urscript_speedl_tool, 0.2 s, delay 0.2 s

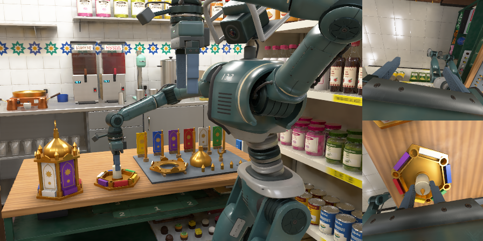R -286 465 1366, 0 100 0, -34 0 94, 36. L 10 54 668, 0 100 0, -17 0 99, 110. Base. Camera 538, 0 19 98, 100 1 0

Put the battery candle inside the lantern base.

speedl(in_tool([0.000, 0.000, -0.002, 0.00, 0.00, 0.00]), a=5) # right
rq_move(129) # right
speedl(in_tool([0.000, 0.000, 0.000, 0.00, 0.00, 0.00]), a=5) # left
rq_move(0) # left
set_base([0.000, 0.000, 0.00])
